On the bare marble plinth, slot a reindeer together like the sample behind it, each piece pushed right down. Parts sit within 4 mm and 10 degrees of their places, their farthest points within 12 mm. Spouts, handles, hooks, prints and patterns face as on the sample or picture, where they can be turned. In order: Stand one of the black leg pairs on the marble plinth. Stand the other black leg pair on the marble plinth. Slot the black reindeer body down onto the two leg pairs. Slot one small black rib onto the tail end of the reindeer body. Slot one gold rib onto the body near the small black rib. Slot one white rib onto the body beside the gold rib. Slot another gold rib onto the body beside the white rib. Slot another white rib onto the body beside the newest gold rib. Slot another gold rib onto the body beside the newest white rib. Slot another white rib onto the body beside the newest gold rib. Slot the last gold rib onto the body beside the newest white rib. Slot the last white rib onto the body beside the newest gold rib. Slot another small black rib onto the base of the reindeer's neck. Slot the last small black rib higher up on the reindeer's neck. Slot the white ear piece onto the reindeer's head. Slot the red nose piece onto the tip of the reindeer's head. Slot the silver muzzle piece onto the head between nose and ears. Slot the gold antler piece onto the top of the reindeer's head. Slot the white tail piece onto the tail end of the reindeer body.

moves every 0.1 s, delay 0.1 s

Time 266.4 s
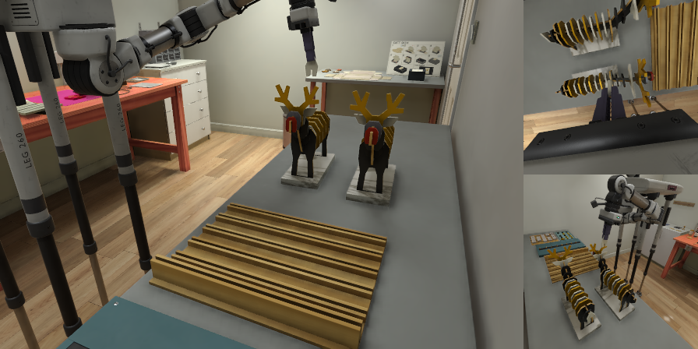C525 R536532503518598492464499407004e446508536

R517510552
R517511551500501499500
R517511551
R517511551
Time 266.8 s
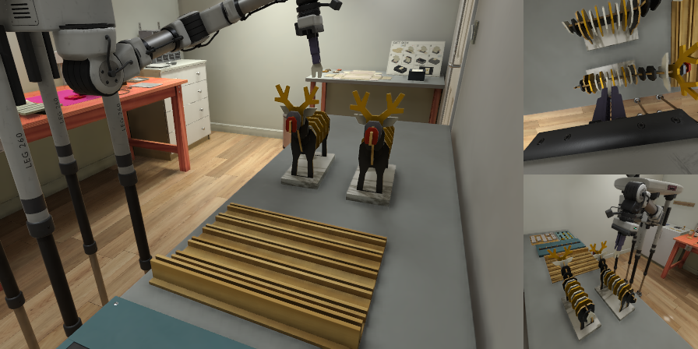C525 R543537526519598491463498407004e447511536

R516513550
R516520547
R516526544
R513535537
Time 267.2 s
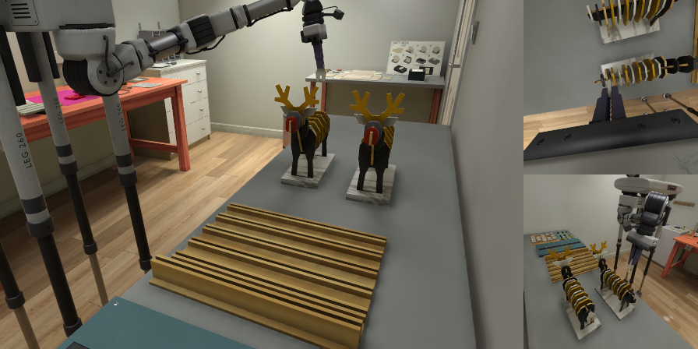C525 R549546547519598491463498407004e454514531

R510541528
R507543517
R504538508
R502529503
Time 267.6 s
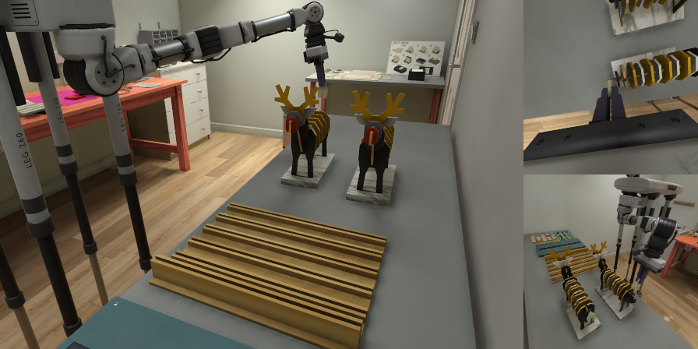C525 R552563556519598491463499407004e458522530

R501521501
R500513500
R500508500
R500505500
